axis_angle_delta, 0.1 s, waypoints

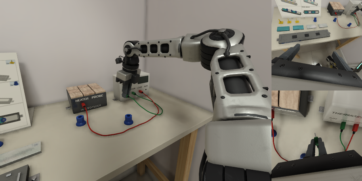R 481 -483 77, 25 -3 -97, 6 -100 5, 12. L 275 192 226, 56 -47 -68, -66 -75 -3, 110. Base. Head -52 20. Camera 98 -73 297, 58 -74 -34, -78 -62 0

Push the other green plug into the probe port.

right position: 4.0 4.9 -1.2; rotation: 0.13 0.00 -0.99 12.3; gripper: 0.0
left position: 0.0 0.0 0.0; rotation: -0.65 0.39 -0.65 0.1
base: 0.0 0.0 0.0
head: 0.1 0.0
